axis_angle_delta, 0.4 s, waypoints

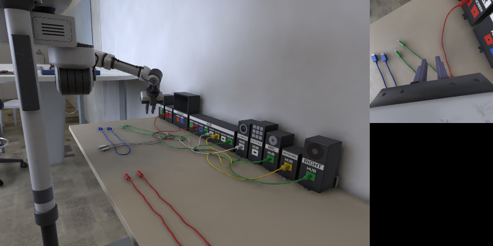R 649 307 109, 11 50 -86, 98 -22 0, 21. Base. Camera 120 -846 380, 53 81 -25, 84 -54 4

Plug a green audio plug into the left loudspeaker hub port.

position: -5.1 6.9 -1.0; rotation: 0.00 0.00 1.00 31.6
base: -0.1 0.0 0.0
